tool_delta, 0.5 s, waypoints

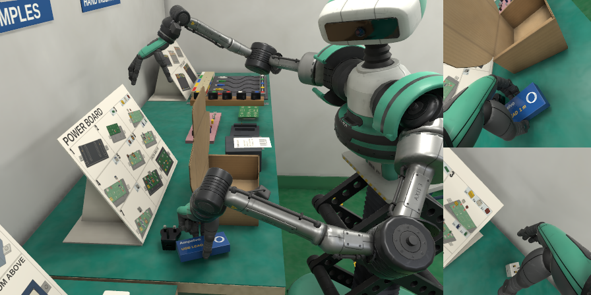R -235 319 1233, -1 100 0, -99 -1 -15, 96, tips 15 -12 123, 21 106 124, 4 106 125, -13 107 122, -28 104 102. L -55 546 680, -10 99 -3, 26 -1 -96, 43, tips 16 -19 124, 24 -78 125, 6 -77 125, -10 -41 58, -22 -40 53. Base. Camera 571, -1 42 91, 100 3 0

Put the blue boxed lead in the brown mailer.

R500500500t500500500 L571527433503500508485t500473493i499510498m499518495r499497497l500499498 B500500500
